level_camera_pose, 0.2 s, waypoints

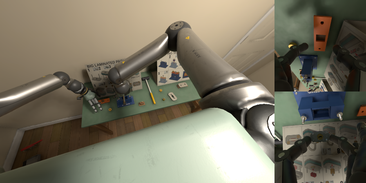R -99 595 353, -9 92 39, -97 0 -23, 36, tips 0 -28 145, 23 78 145, 0 26 146, -23 78 145. L -312 678 338, 31 95 8, -23 0 97, 50, tips 0 35 145, 23 -101 130, 0 -33 147, -23 -101 130. Base. Head -16 58. Camera 1597, 0 85 52, 100 0 0
R475649338491592539403500477036t500500500i500500500m500500500r500500500 L422670334531595508477500597050t500500500i500500500m500500500r500500500 B500500500 E500500

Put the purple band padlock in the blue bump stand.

R475649338493594533403500477021t500509497i500500499m500484496 L422670334530595508477500597049t500499500i500498499r500498499 E501500
